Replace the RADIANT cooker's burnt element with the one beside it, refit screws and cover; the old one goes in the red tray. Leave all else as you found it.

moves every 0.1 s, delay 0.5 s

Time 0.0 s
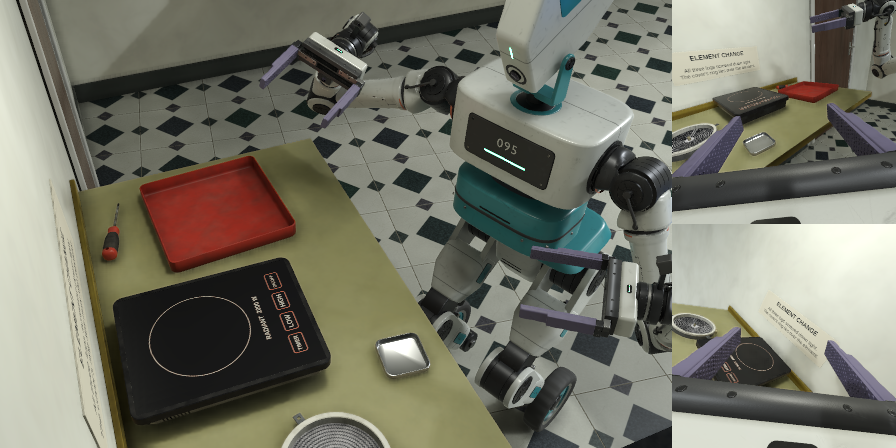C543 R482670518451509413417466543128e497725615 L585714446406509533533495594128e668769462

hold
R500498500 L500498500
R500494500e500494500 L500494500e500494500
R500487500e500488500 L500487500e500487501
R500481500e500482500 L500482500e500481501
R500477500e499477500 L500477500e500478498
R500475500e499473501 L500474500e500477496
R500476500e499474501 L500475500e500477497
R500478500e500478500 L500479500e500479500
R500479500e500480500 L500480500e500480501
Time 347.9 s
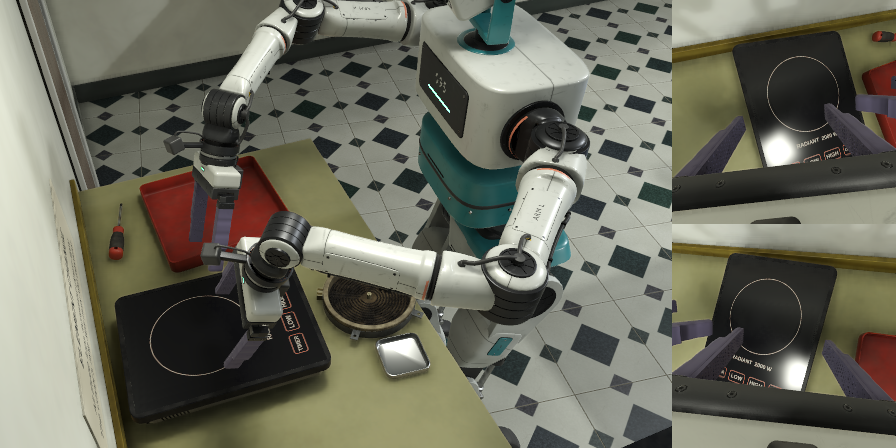C543 R444718465482590461455528585120e484647560 L458717422459590517480474594120e559663397

R552510506502486506500e505484501 L542495486493494499500
R553511506502486505486e506486498 L542496486493494499500
R553510506503486505500e507487493 L542495486493494499500
R553510506503486505486e508488490 L542495485493494499500
R552510506503486505500e509489487 L542495485493494499500
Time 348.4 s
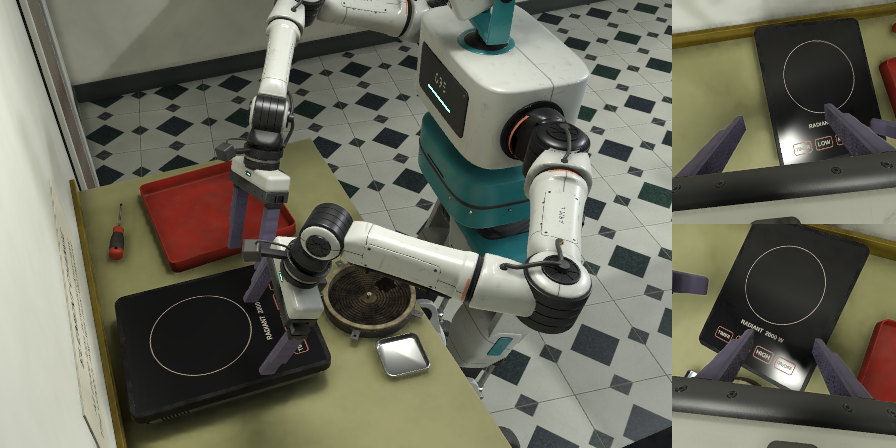C543 R467722467481590460436520575075e485639565 L476715416458591503472483595120e575661392

R552511506503486505488e511491482 L541495486493494499500
R551510505502487505500e511493481 L539495487494494500500
R547509505502488505495e511495480 L535495488495495500500
R536507504502490503500e509497484 L526496492496496499500
R523504502501493502500 L515498495497498499500
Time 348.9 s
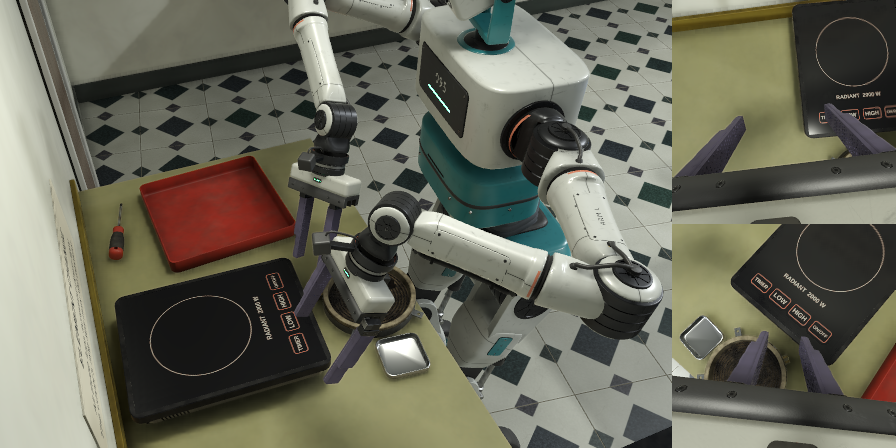C543 R496727470482590460417509556047e490631561 L499712408459590486461496592120e596661390

R510502501 L506500497
hold
hold
R500500500
R500501500
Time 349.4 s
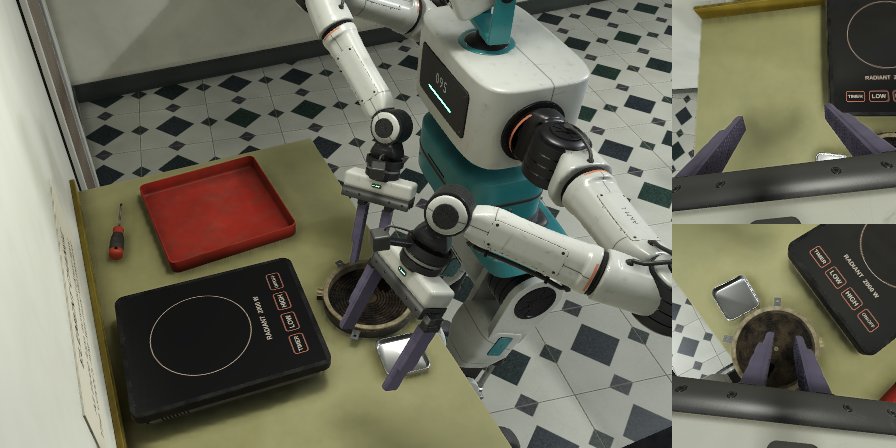C543 R518732472483590459407500538030e495629551 L515709402460588474453505588120e610662392

R501507500
R500515500
R500528499
R500538499500500500497e497525485
R501536499e497524487 L500500500
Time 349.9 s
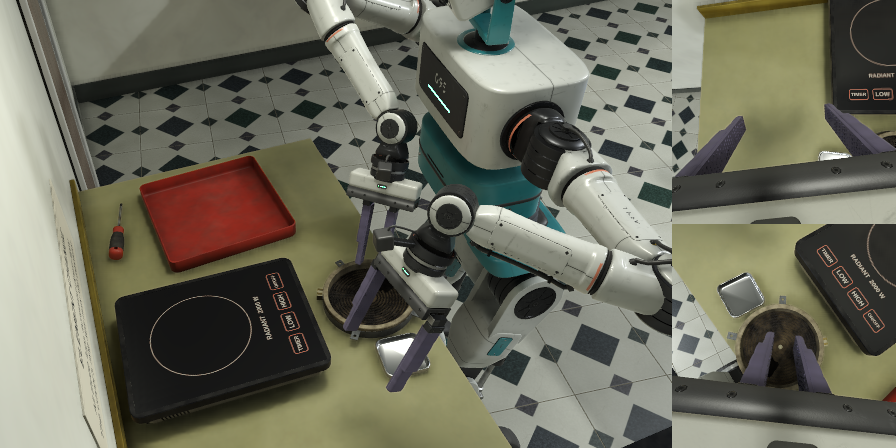C543 R519732472484590459407500537030e495629551 L515710402461588474453505588120e611662392

R501528500e494527493
R500520500e492526499
R500514500e493520502
R499508500e497510501
Re499503500
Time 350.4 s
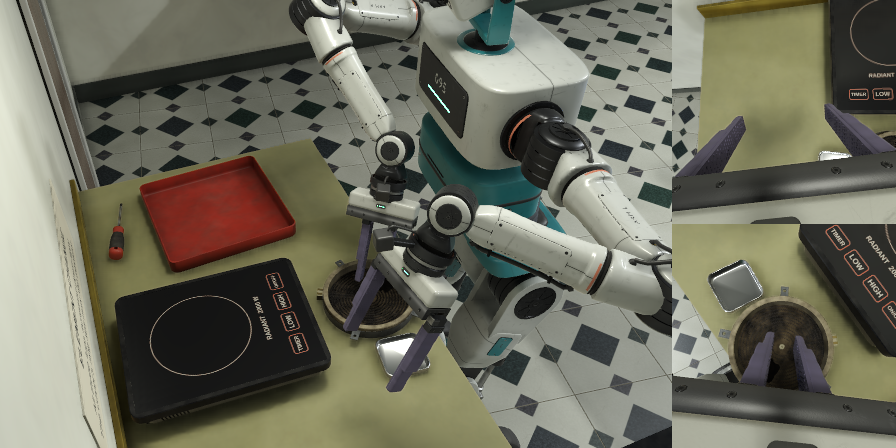C543 R519747472484590459407500537030e493639545 L515710402461588474453505588120e611663392

hold
hold
hold
hold
R500500500500500500473
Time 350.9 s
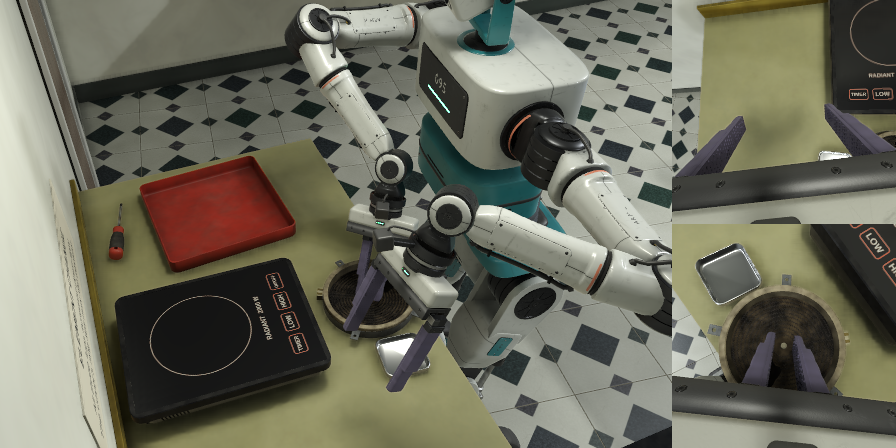C543 R519754472484590459407500537027e491648545 L515709402461588474453505588120e611663392

hold
hold
hold
hold
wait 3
R500491500
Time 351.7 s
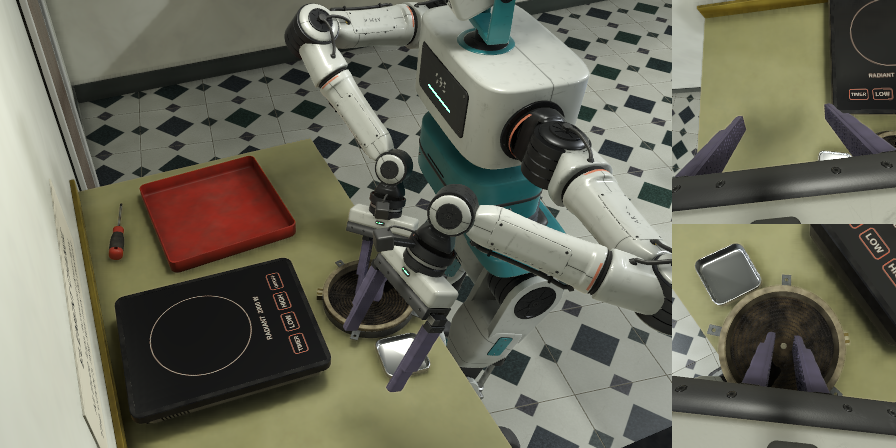C543 R519754472484590459407500537010e491648545 L515710402461588474453505588120e611662392

R500481500
R500465499
R499454502500500500500e503467515
R488456509500504500500e501467523
R476467518500508500500e497475530
R465481527499511500500e493485535
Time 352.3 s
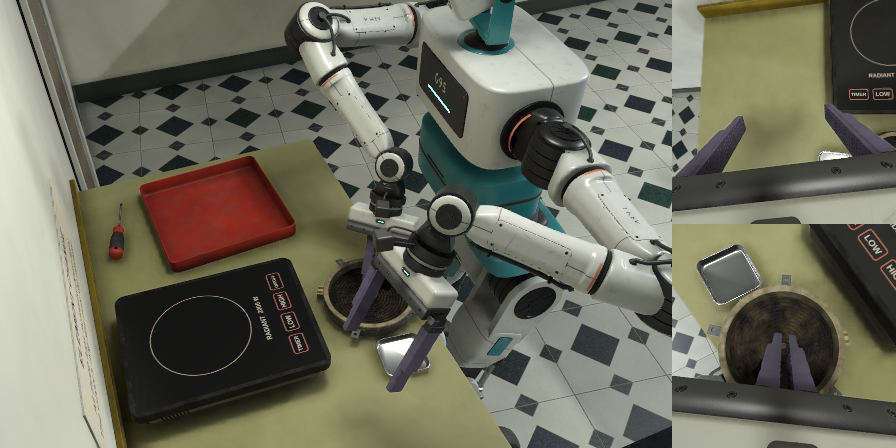C543 R519750472484590459407500537009e491645546 L515710402461588474453505588120e611662392

R459493532499513500500e491494536
R456499534500515500500e492497535
R456499534501515500500e494498534
R456499534501514501500e495499534
R457499535500514501500e497499534
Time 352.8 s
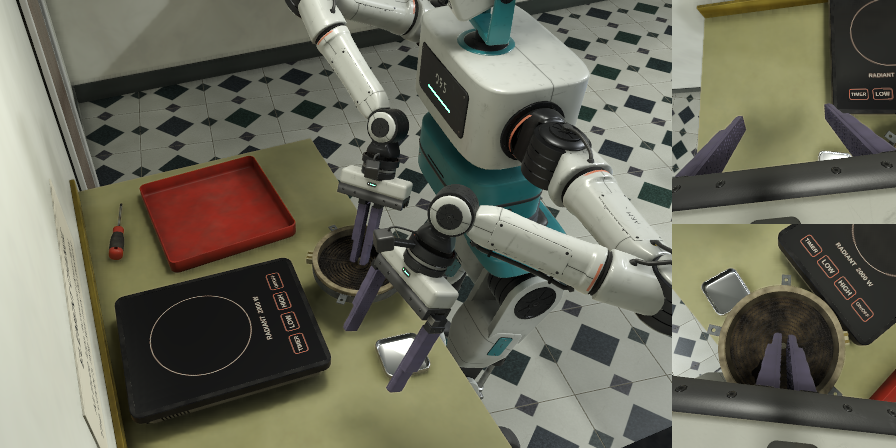C543 R509732479480590461412500547009e490631560 L515710402461588474453505588120e611662392

R457499534500515501500e498500533
R457499534500515500500e500501531
R457499535500515500500e502501529
R457498535500515501500e500508532
R457498534500514501500e499515533
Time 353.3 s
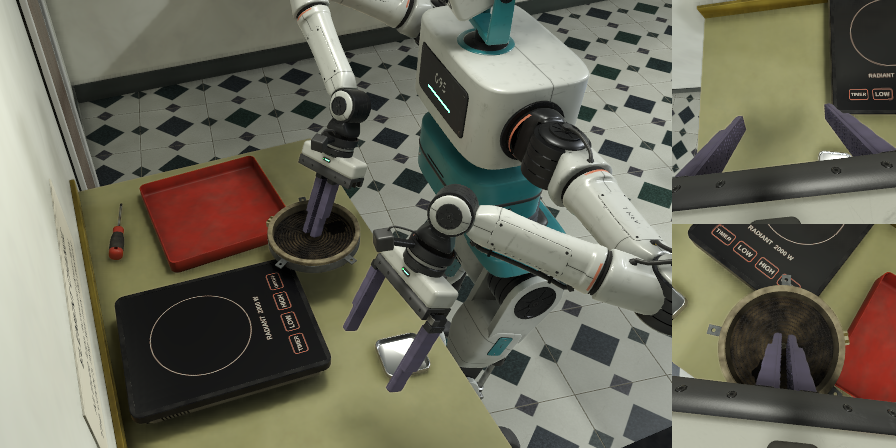C543 R485732498470590468428500569009e486631580 L515709402461588474453505588120e611662392

R457498534500514500500e499520532
R457498535500515500500e501518529
R458499535500515501500
R459499533500514501500
R461498531500513500500
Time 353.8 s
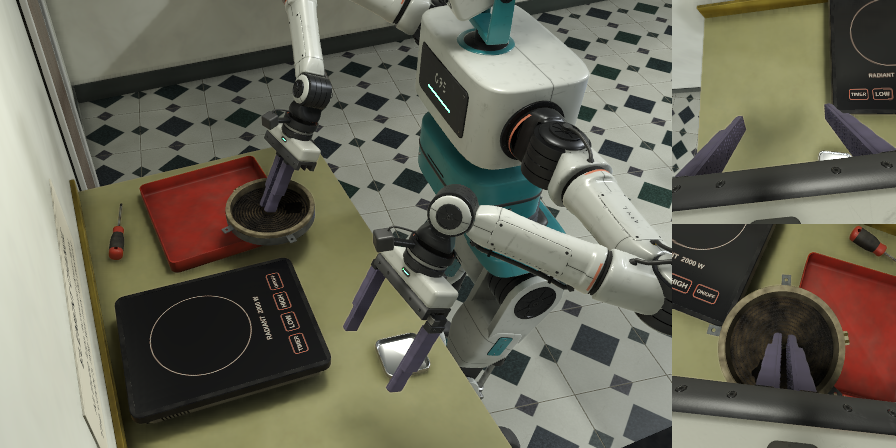C543 R462732518462590478450500587009e486634598 L515710402461588474453505588120e611662392

R471498524500510500500
R482498515500506501500e500510507
R492498506501503501500e499509505
Re499504501
hold
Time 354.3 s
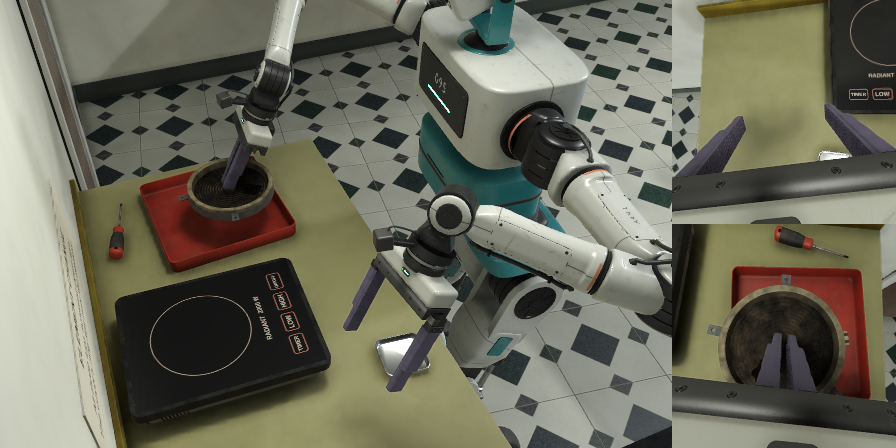C543 R439732537458590489475501597009e487641610 L515710402461588474453505588120e611662392

R501498500
R501499500500499500500
R501503500500496500500
R502508500500493500500
R502518501500493500500
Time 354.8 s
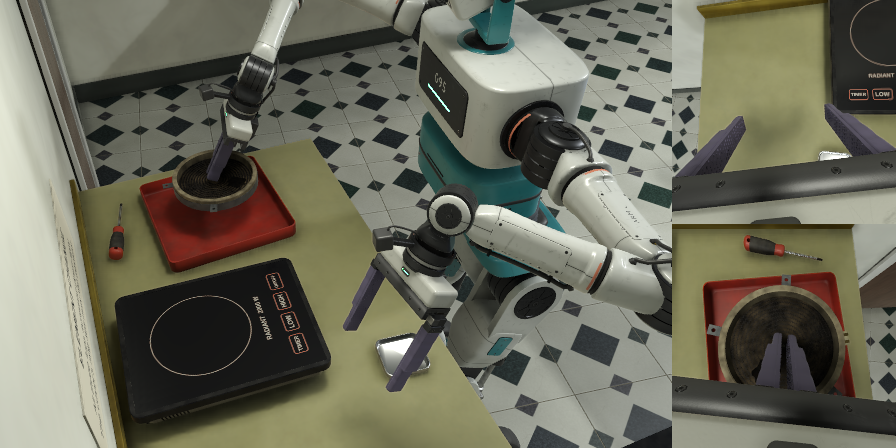C543 R434732541457590492481500598009e487644612 L515710402461588474453505588120e611662392

R501526501500495500500
R500530500e496512496
R500528499
R501522500e496517496
R501516500e498518501
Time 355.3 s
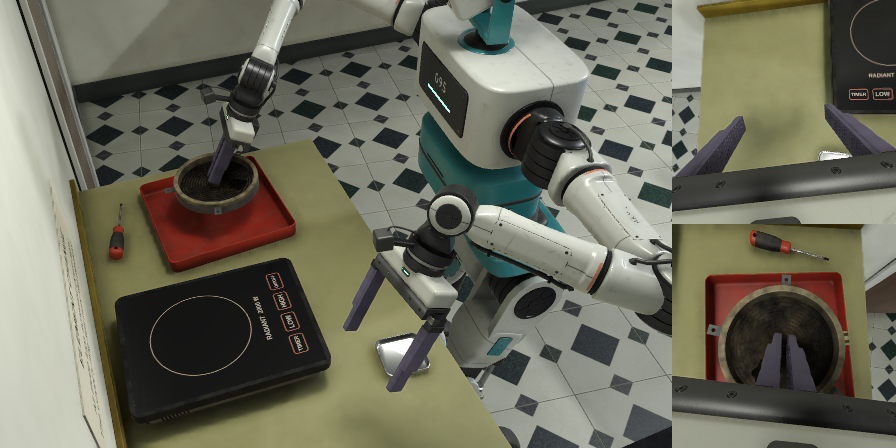C543 R434736541458590489473500596009e487647614 L515710402461588474453505588120e611662392

R500511501
R500507500
R501503500
hold
hold
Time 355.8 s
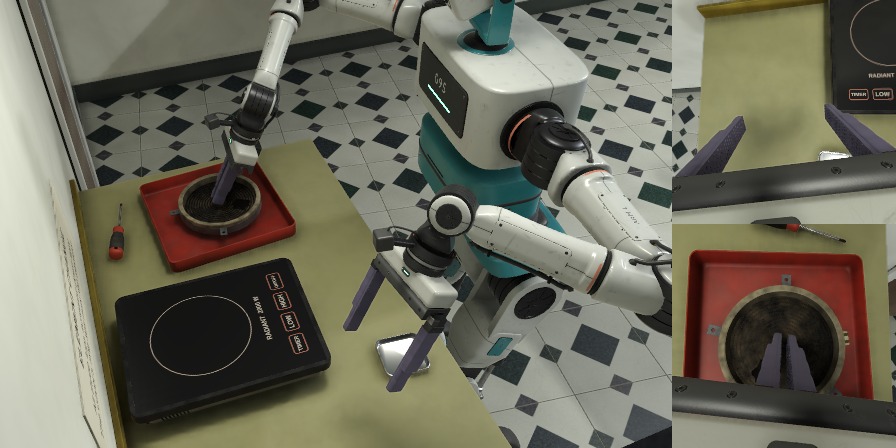C543 R434751541459590488471500596009e485656612 L515709402461588474453505588120e611662392

hold
R501500500
R500500500500500500517
hold
hold
hold
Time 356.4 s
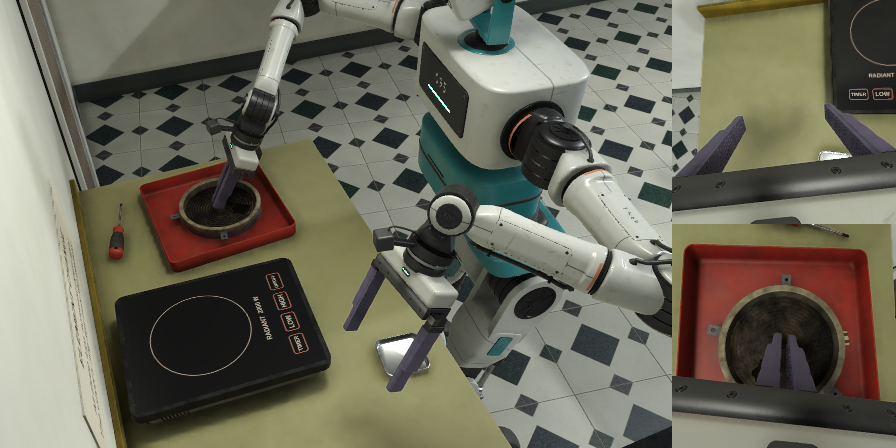C543 R434753541458590488471500596009e485657612 L515710402461588474453505588120e611662392

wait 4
R500494500
R500487500500500500504
R500475500
R500466500500500500521
R500459500
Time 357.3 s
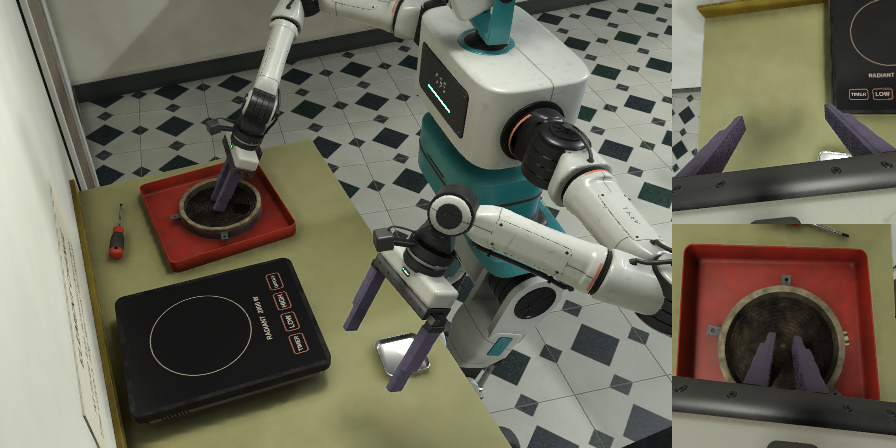C543 R434753541458590488471500596026e485657612 L515710402461588474453505588120e611662392

R500457500500500500528e507479507
R500459500e507479505
R500463500500500499506
R500473500
R500483500
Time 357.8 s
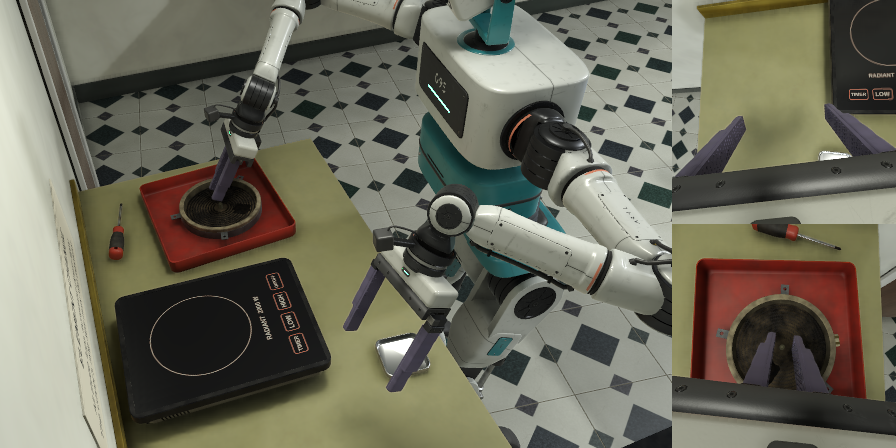C543 R434740541458590487471500596045e487651615 L515710402461588474453505588120e611662392

R500493500
hold
hold
hold
hold
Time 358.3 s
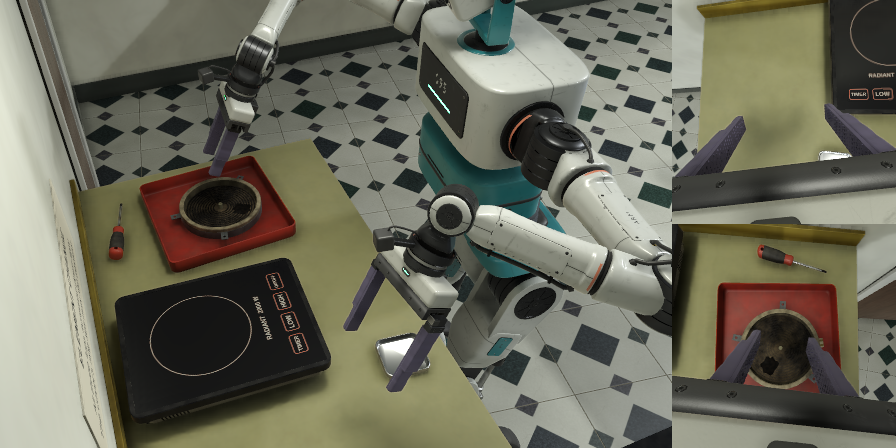C543 R434721541459590487471500596070e490643617 L515709402461588474453505588120e611663392

hold
hold
hold
hold
hold
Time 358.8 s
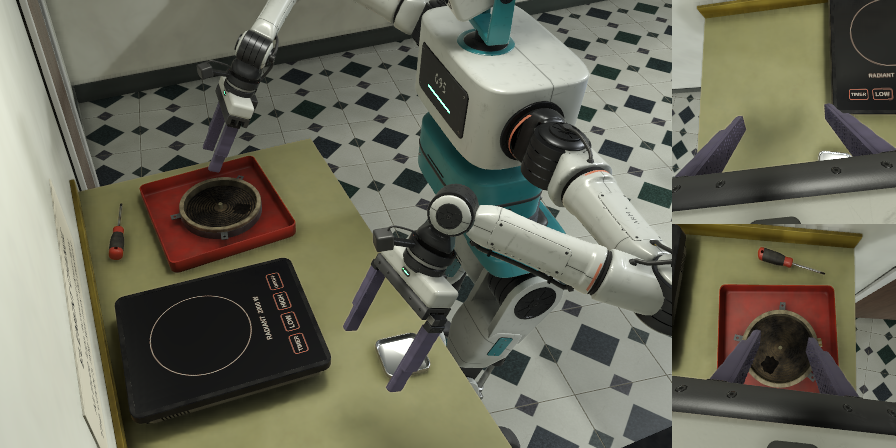C543 R434720541459590487471500596070e490643617 L515709402461588474453505588120e611663392

hold
hold
hold
hold
hold
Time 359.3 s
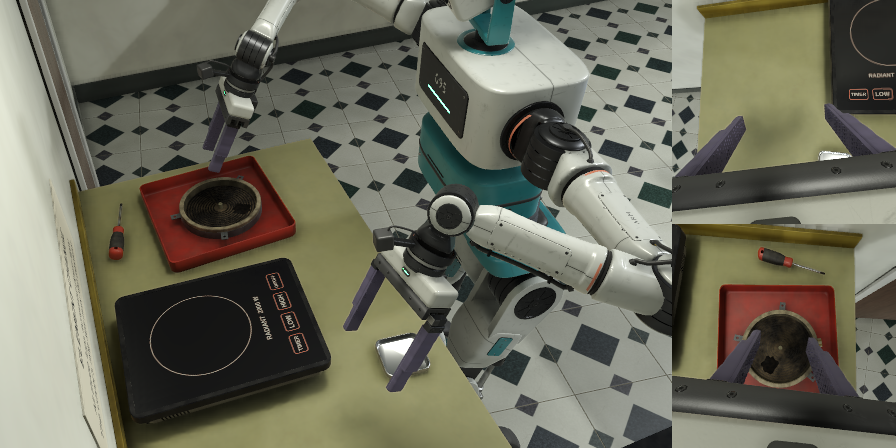C543 R434720541459590487471500596070e490643617 L515710402461588474453505588120e611663392

done
